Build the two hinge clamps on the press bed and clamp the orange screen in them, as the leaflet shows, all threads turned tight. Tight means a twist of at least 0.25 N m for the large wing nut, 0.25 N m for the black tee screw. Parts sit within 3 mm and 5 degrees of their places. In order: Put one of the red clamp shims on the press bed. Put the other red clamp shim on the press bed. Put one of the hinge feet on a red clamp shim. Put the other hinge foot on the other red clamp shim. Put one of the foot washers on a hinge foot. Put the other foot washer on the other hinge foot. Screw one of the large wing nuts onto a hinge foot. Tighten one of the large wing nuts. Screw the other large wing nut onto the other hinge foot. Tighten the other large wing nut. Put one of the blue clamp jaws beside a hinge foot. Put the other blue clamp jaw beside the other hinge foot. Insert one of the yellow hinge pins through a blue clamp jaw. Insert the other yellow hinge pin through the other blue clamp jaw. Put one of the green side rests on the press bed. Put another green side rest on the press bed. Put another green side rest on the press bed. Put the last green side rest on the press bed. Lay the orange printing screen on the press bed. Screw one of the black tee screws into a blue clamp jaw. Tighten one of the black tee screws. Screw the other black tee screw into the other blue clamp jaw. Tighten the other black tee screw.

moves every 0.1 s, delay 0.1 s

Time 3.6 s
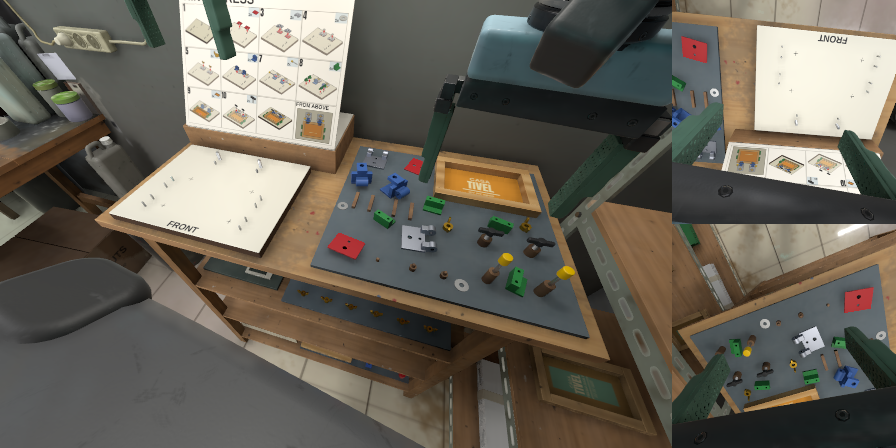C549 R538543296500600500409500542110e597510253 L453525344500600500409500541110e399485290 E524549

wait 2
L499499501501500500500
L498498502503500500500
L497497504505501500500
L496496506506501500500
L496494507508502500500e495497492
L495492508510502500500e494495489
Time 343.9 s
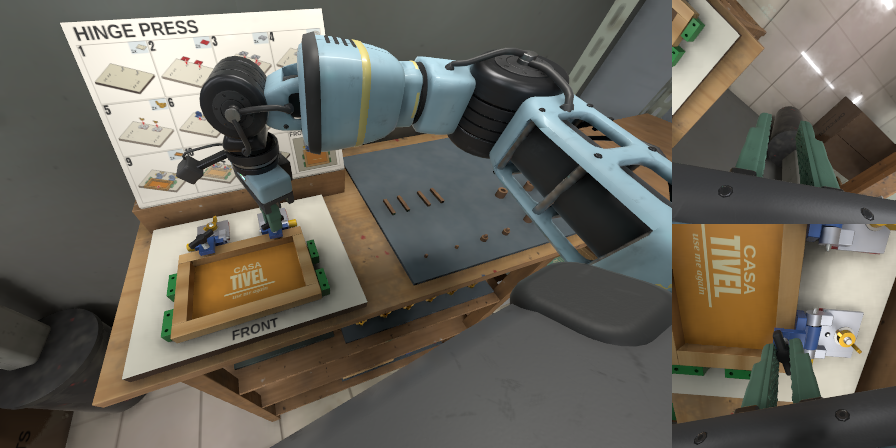C548 R472586325501600500446500584012e548533326 L400546257500600500437500422025e368522194 E474548

R500500500500532500500
R500500500500530500500
R500500500500529500500
R500501500500523500500
R500501500500512500500
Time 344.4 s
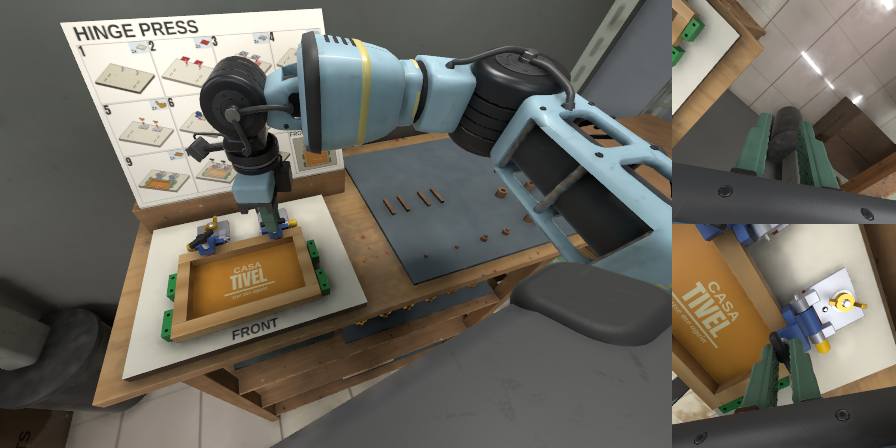C548 R472586324501600500502500600012e548532326 L400546257500600500437500422025e368522194 E474548

hold
R500500500500499500500
hold
hold
hold
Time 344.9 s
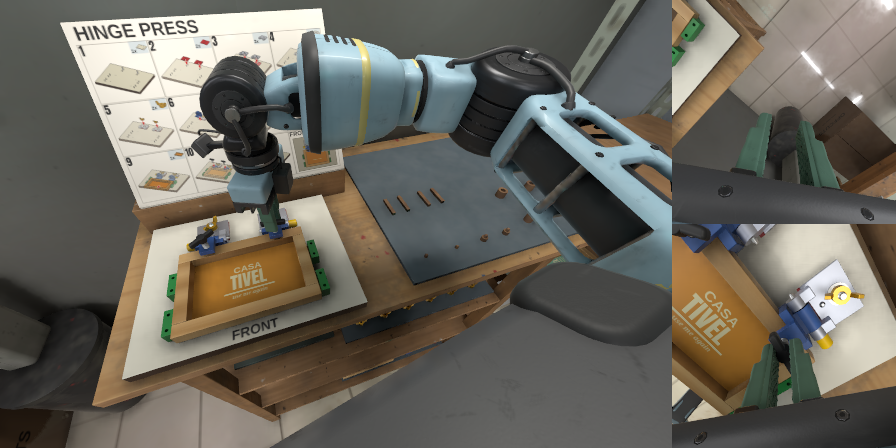C548 R472586324501600500509500600012e548532326 L400546257500600500437500422025e368522194 E474548

hold
R500500500500513500500
R500500500500524500500
R500500500500519500500
R500500500500509500500
R500500500500499500500
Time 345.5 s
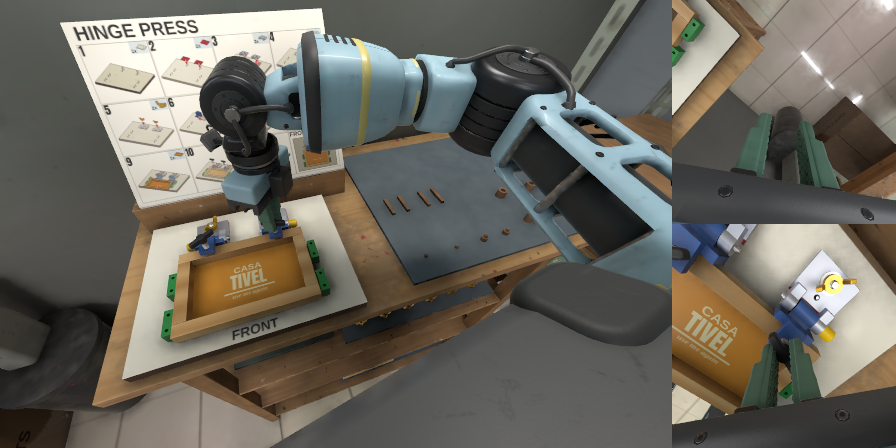C548 R472586324501600500529500596012e548532326 L400546257500600500437500422025e368522194 E474548

hold
hold
hold
hold
R500500500500501500510
R500500500500501500508
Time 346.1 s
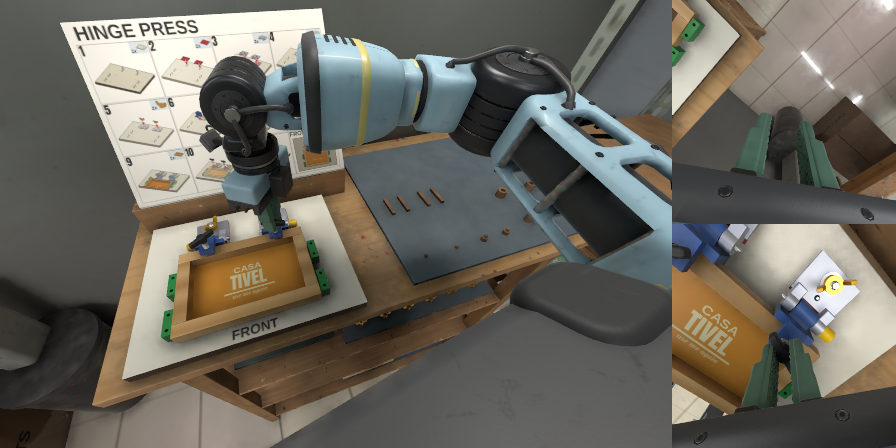C548 R472586324501600500527500596015e548532326 L400546257500600500437500422025e368522194 E474548

R500500500500500500500
hold
hold
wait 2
R500488500
R501477500500499500503
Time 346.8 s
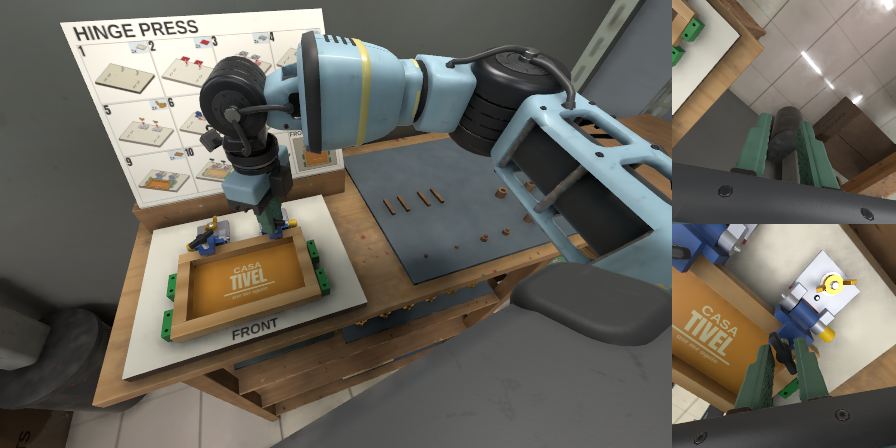C548 R472585324501600500528500596020e548532326 L400546257500600500437500422025e368522194 E474548

R505478500500494500500
R511486501500486500507
R519487501500475500500
R526484502500465500509
R531483502500458500500
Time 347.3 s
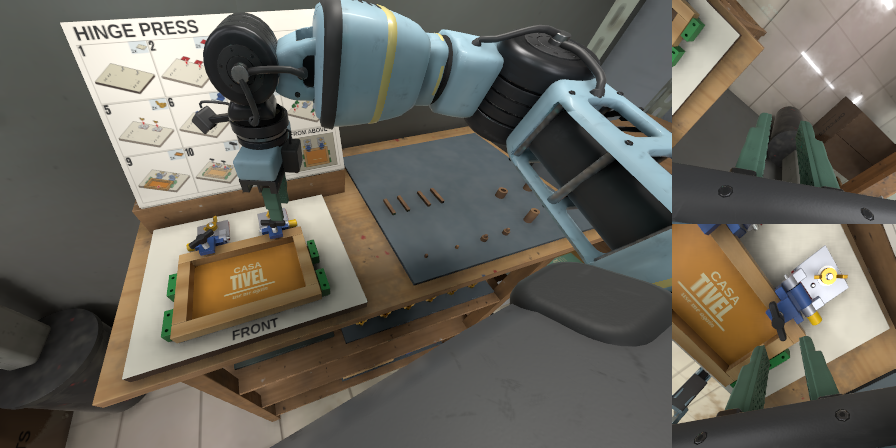C548 R478575325500600500500500600037e553528326 L400546257500600500437500422025e368522194 E474548

R533484502500456500509
R534486502500456499500e532496499
R533486502500456499508
R532486502500455500500
R532487502499456500509
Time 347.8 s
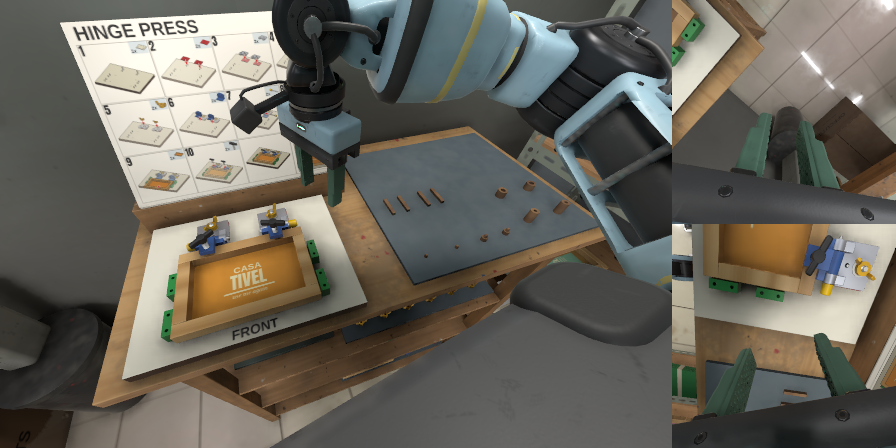C548 R496567326500600500427500569056e569527326 L400546257500600500437500422025e368522194 E474548

R533487502499456499500e530495494
R533487502500456499504e529491492
R532488502500457500500e528496492
R529492502500461500500e525502493
R522496502500470500500e520498493
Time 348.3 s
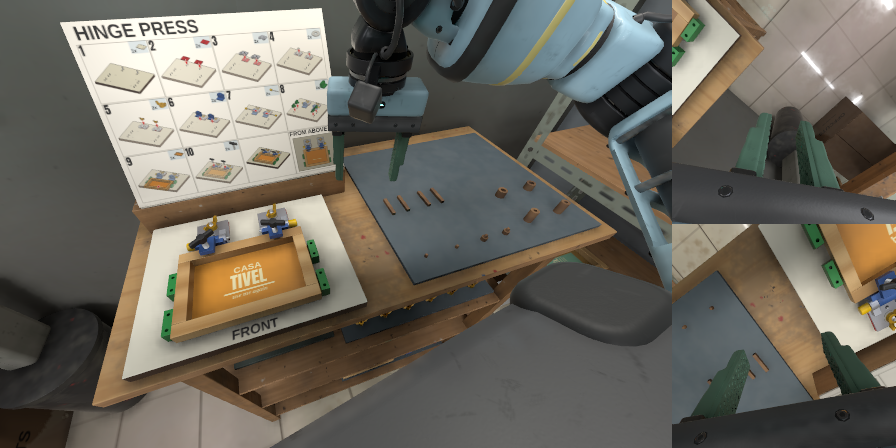C548 R513560327500600500400500495069e585526323 L400546257500600500437500422025e368522194 E474548

R514499501500480499500e513494494
R507499500500490499500e507494496
R502500500
hold
R500500500500500500500
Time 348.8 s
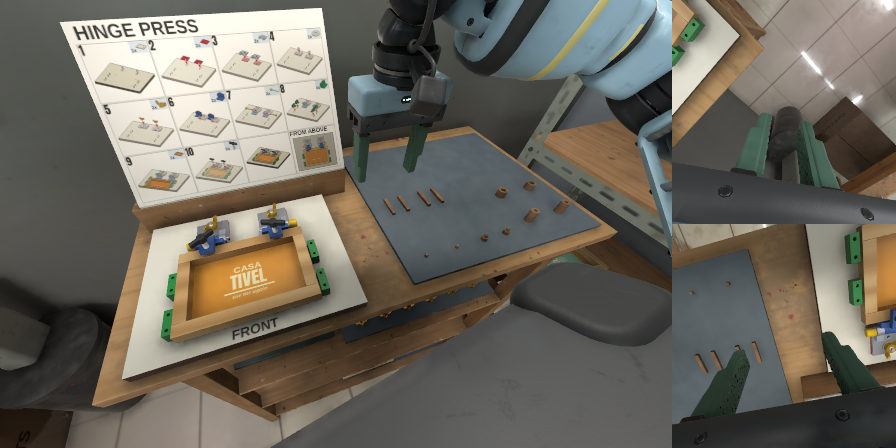C548 R518559327501600500405501470069e592524320 L400546256500600500437500422025e368522194 E474548

R500500500
hold
hold
hold
hold
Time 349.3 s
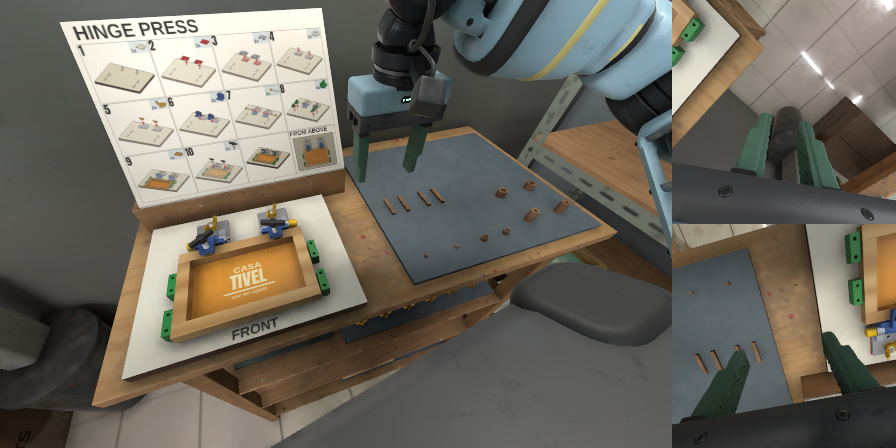C548 R518559327501600500405501470069e592524320 L400546256500600500437500422025e368522194 E474548

hold
hold
hold
hold
hold
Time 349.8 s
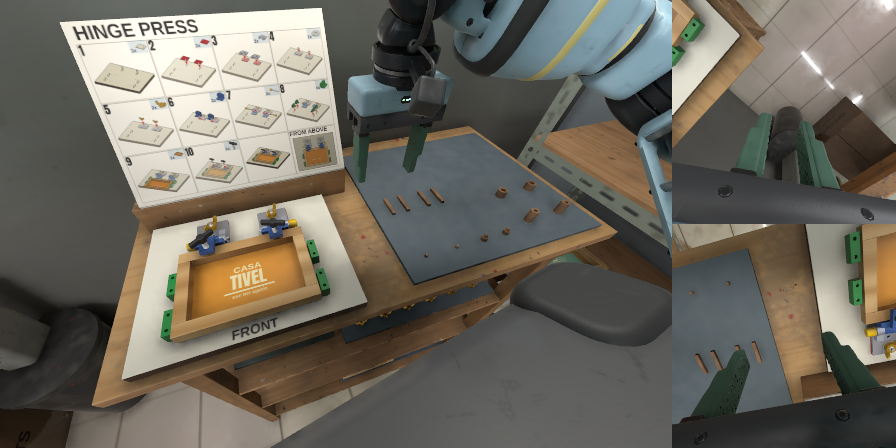C548 R518559327501600500405501470069e592524320 L400546256500600500437500422025e368522194 E474548

done
